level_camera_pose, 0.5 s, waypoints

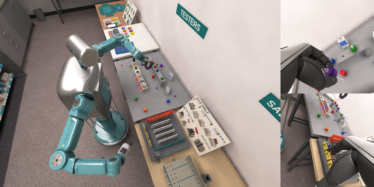R -115 926 166, 0 100 0, 43 0 91, 96, tips 15 -12 123, 21 106 124, 4 106 125. L 60 895 912, 2 100 0, -86 1 -51, 20, tips 15 -30 124, 24 -65 125, 6 -64 125. Base. Camera 1114, -2 83 56, 100 2 0
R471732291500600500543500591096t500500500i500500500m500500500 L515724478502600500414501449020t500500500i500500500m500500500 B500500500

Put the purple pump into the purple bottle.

R471732291500600500543500590096 L499734474500600501444501417005t501486496i499508498m500506498
